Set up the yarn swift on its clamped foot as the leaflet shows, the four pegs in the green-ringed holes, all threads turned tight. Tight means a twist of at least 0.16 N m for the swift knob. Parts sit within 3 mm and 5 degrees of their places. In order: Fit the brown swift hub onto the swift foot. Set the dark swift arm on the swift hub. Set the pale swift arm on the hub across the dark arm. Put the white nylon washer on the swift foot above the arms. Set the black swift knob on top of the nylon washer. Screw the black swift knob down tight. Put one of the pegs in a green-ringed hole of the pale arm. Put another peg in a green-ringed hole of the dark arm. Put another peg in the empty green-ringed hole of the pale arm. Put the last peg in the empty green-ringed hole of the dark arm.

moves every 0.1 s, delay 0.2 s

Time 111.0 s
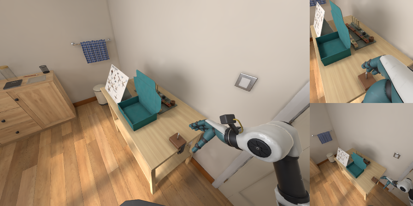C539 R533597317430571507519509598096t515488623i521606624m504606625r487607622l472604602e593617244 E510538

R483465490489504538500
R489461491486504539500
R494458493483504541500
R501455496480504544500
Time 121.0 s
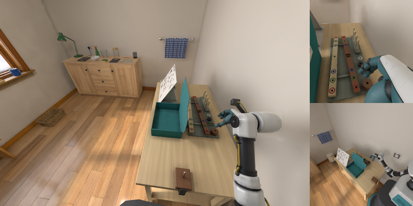C539 R583615353458585531561501579066t515506624i524587625m506587625r490541566l479539559e568625259 E510538

hold
hold
hold
hold
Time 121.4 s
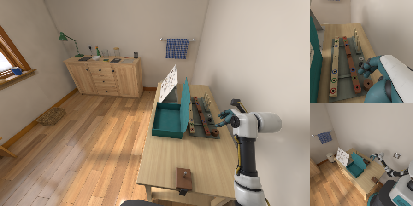C539 R584615354459585532561500579066t515506624i524587625m506587625r490541566l479539559e570625259 E510538

hold
hold
hold
hold
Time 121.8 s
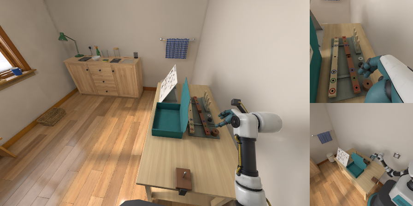C539 R584615354459585532561501579066t515506624i524587625m506587625r490541566l479539559e570625259 E510538

E497500
E480502
E451504
E417506
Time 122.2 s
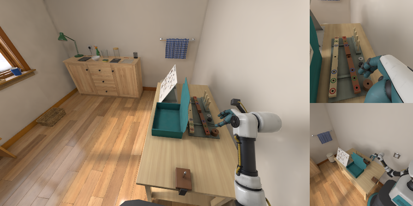C539 R582615355458585531560501580066t515506624i524587625m506587625r490541566l479539559e569625260 E509538

E389508
E372510
E371510
E386509
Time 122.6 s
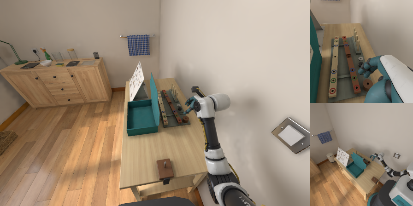C541 R523614379449585511522501598066t515506624i524587625m506587625r490541566l479539559e550624288 E485540

E415506
E451504
hold
hold
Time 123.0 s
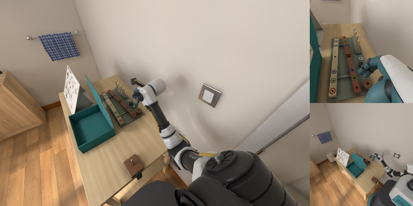C543 R460614378449585490481501598066t515506624i524587625m506587625r490541566l479539559e522623305 E462542

hold
hold
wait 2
R501511507500502499500
R503526517501505498500
